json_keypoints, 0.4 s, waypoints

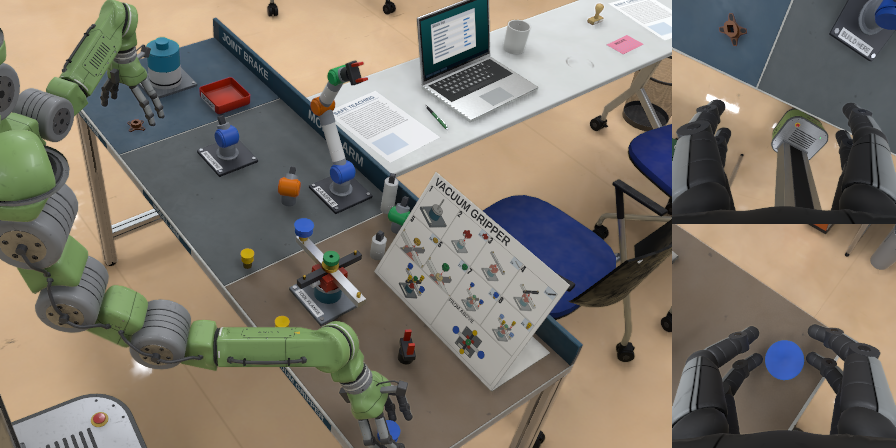R 595 -548 47, 40 -41 -82, -72 -69 0, 54, tips 18 -35 146, 18 35 147, -18 35 147, -18 -35 147. L 440 475 186, 3 0 -100, 53 -85 1, 126, tips 18 74 147, 18 -74 147, -18 -74 147, -18 74 147. Base. Camera -2 -1156 1400, 40 60 -70, 87 -50 7
{"right": {"points": [547.7, -498.4, 145.9, 621.8, -522.1, 47.3, 568.5, -573.4, 47.4], "thumb": [18.1, -35.1, 146.4], "index": [18.4, 34.8, 146.7], "middle": [-18.4, 35.2, 146.6], "ring": [-18.4, -35.1, 146.8]}, "left": {"points": [436.8, 474.6, 305.8, 478.4, 412.8, 186.7, 401.4, 536.9, 185.0], "thumb": [18.4, 74.0, 146.6], "index": [18.4, -74.1, 146.5], "middle": [-18.4, -74.1, 146.5], "ring": [-18.4, 74.1, 146.5]}, "base": [0.0, 0.0, 0.000]}

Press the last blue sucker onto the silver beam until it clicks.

{"right": {"points": [546.9, -498.5, 141.4, 621.5, -521.8, 43.1, 567.9, -573.4, 42.8], "thumb": [18.1, -35.2, 146.4], "index": [18.4, 35.3, 146.7], "middle": [-18.4, 35.8, 146.4], "ring": [-18.4, -35.8, 146.6]}, "left": {"points": [436.6, 474.9, 305.8, 478.2, 413.0, 186.7, 401.2, 537.2, 184.9]}, "base": [0.1, 0.0, 0.000]}
